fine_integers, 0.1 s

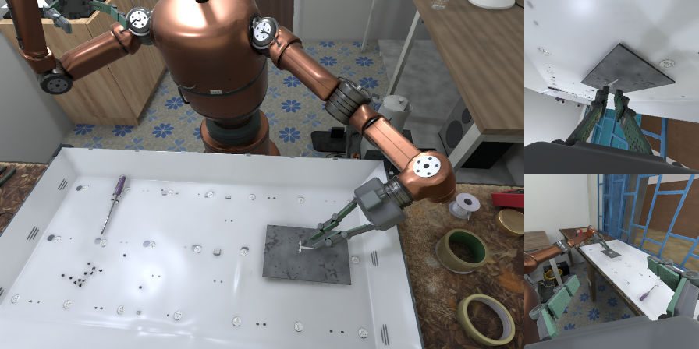R 450 -113 348, 46 85 -24, 87 -38 32, 138. L 759 527 66, 44 -69 -57, 84 54 0, 15. Camera 1048 498 682, -57 -20 -80, -26 96 -5
45035,-11261,34810,-16562,-14143,-15850,13799,75897,52693,6627,10727,19577,-5612,1505

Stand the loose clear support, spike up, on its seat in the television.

45014,-11270,34815,-16554,-14143,-15857,13800,75906,52658,6573,10703,19596,-5585,1508
